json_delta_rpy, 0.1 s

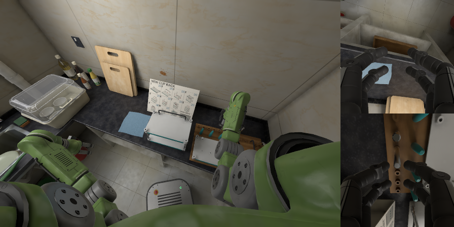R 465 -460 154, -1 0 -100, -90 43 1, 22, tips 18 -20 147, 18 19 147, -18 19 147, -18 -19 147. L 393 435 215, 22 -5 -97, 26 97 0, 32, tips 18 24 147, 18 -24 147, -18 -23 147, -18 24 146. Base. Camera 105 -12 868, 57 -9 -81, -16 -99 0

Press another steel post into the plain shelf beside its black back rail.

{"right": {"position": {"x": 0.0, "y": -0.1, "z": -4.2}, "grip": 0.09, "thumb": {"thumb_x": 0.0, "thumb_y": 1.6, "thumb_z": -0.3}, "index": {"index_x": 0.0, "index_y": -1.3, "index_z": 0.0}, "middle": {"middle_x": 0.0, "middle_y": -1.3, "middle_z": 0.0}, "ring": {"ring_x": 0.0, "ring_y": 1.0, "ring_z": 0.0}}}
